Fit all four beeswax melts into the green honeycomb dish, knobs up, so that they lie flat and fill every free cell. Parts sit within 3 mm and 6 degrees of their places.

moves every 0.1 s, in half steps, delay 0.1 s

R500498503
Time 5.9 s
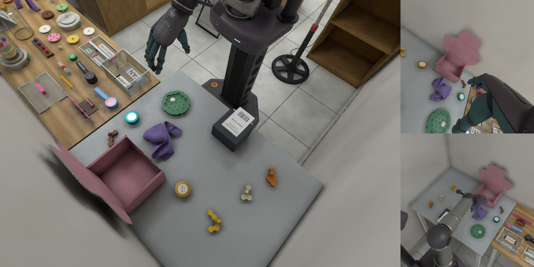C564 R481627370500600500426500433096t515488623i521606624m504606625r487607622l472604602e540536460

Rm500498500
Ri498500500m500481499r500489501l500498501
Ri496500500m500456485r500458494l502476507
Ri495500500m502444462r502436467l506446496
Ri496500500m502457456r503447447l507438468
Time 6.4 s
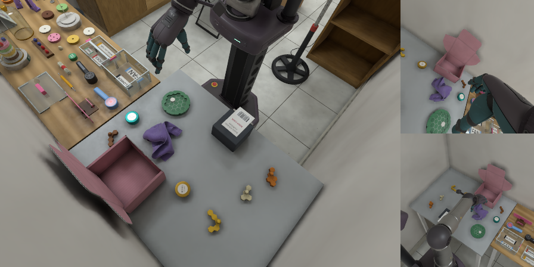C564 R481626370500600500426500433081t515488623i518606624m504563611r488565615l474580609e540536460

Rm502480467r502474452l504460454
Rl502486464
Rm500498493l501500485
Rm500500495r500501497l501500497
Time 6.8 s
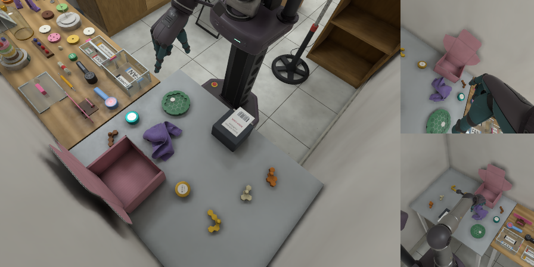C564 R481626370500600500426500433071t515488623i515605624m506543578r490539568l478538564e540536460

Rl501500498 B501504500
B505515500
Rl500500498 B510531500
Rl500500498 B515544500
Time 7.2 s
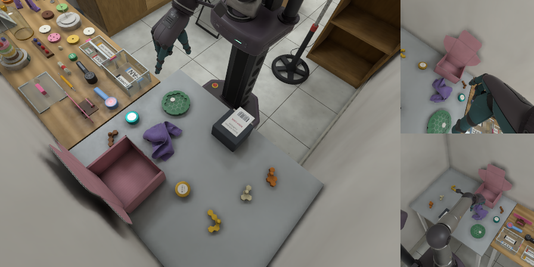C564 R483626366500600500426500433072t515488623i515605624m506544574r490540566l479539562e543536454

B517552500
Rl500500498 B518554500
B517552500
B514544500
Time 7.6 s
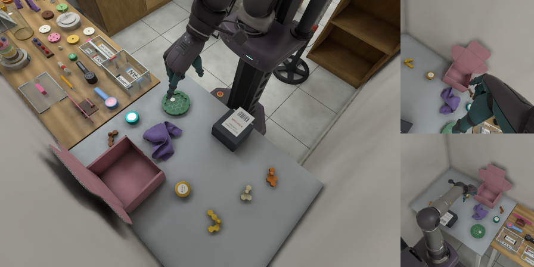C564 R493627342500600500426500432072t515488623i515605624m506544574r490540566l478539560e552536432

B510532500
B505517500
hold
hold
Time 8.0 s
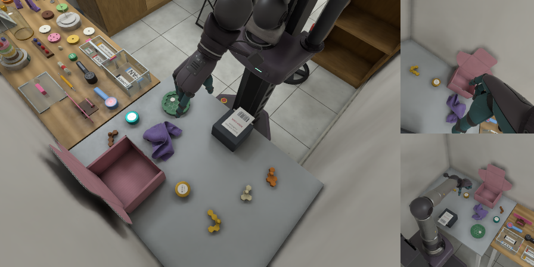C564 R497626334500600500426500433071t515488623i515605624m506544574r490540566l478539560e557536423

hold
hold
hold
hold
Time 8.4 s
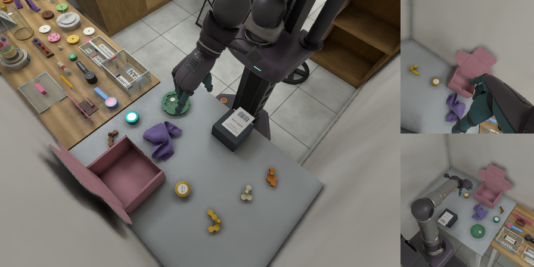C564 R497626334500600500426500433072t515488623i515605624m506544574r490540566l478539560e556536424

hold
hold
R499518514500494500500t500511501i500483501
R500540524500486500500
R501572537500476500500t500513501i500485501
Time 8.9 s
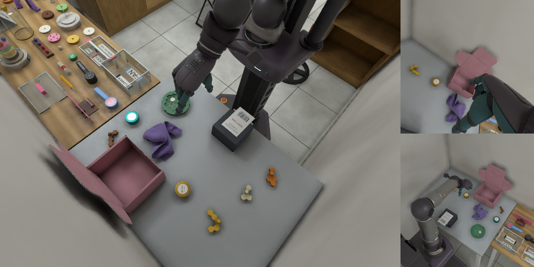C564 R497628335500600500427500431062t515493624i515596625m506544574r490540566l478539560e556536423

R502594544500472500500t500512500i500487500
R503614540500474500500t500513500i500487500
R505624527499480501500t500513500i500488500
R512628508t500512500i500488500
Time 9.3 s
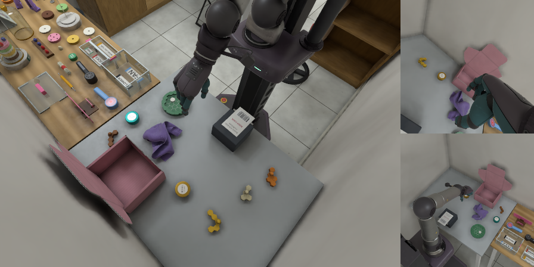C564 R497644341500600501439501421037t515508624i515578625m506544574r490540566l478539559e551537419

R519626491499498499500t500511500i500489500
R527614473499506499500t500509500i500493500
R531600465500512500500t500509500i500495500e507536369
R535586455501518501500t500503500i500499500
